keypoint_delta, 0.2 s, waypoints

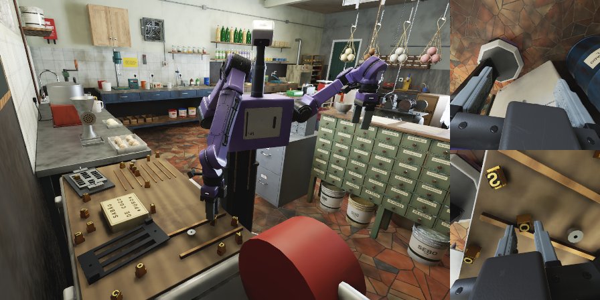R -28 505 701, 0 100 0, -34 0 -94, 28. L 555 224 941, 0 100 -1, -16 -1 -99, 94. Base. Camera 562, 1 36 93, 100 -3 0

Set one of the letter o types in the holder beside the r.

R500512500500500500500500500 L500500500 B500500500
